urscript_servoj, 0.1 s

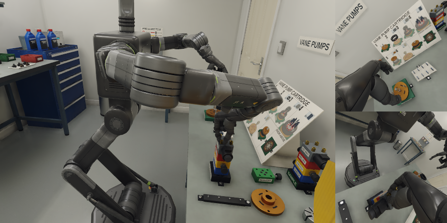R joints 102 60 -111 94 132 -79 -96, 389 -271 169, 0 0 -100, -52 86 0, 0, tips 10 35 124, 17 56 125, 7 45 63, -11 43 56, -22 42 51. L joints 94 58 -84 132 61 -84 73, 413 189 247, 0 0 -100, -100 2 0, 72, tips 15 -3 125, 23 -90 126, 6 -91 126, -10 -40 66, -22 -39 59. Torso joints 320. Base. Camera 245 -865 530, -7 91 -41, 99 9 4
servoj([1.7790, 1.0435, -1.9386, 1.6463, 2.3084, -1.3799, -1.6729]) # right
rq_move(254) # right
set_thumb([0.010, 0.035, 0.124]) # right
set_index([0.017, 0.056, 0.125]) # right
set_middle([0.007, 0.045, 0.063]) # right
set_ring([-0.011, 0.043, 0.056]) # right
set_little([-0.022, 0.042, 0.051]) # right
servoj([1.6466, 1.0144, -1.4697, 2.3016, 1.0676, -1.4667, 1.2822]) # left
rq_move(62) # left
set_thumb([0.015, -0.003, 0.125]) # left
set_index([0.023, -0.090, 0.126]) # left
set_middle([0.006, -0.091, 0.126]) # left
set_ring([-0.010, -0.040, 0.066]) # left
set_little([-0.022, -0.039, 0.059]) # left
set_torso([0.320])
set_base([0.000, 0.000, 0.0000])

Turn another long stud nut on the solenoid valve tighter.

servoj([1.7792, 1.0441, -1.9381, 1.6453, 2.3082, -1.3793, -1.6720]) # right
rq_move(250) # right
set_thumb([0.012, 0.035, 0.124]) # right
set_index([0.017, 0.057, 0.125]) # right
set_little([-0.021, 0.042, 0.051]) # right
set_thumb([0.015, -0.002, 0.125]) # left
set_index([0.023, -0.091, 0.126]) # left
set_little([-0.021, -0.039, 0.059]) # left
set_base([0.000, 0.000, -0.0004])
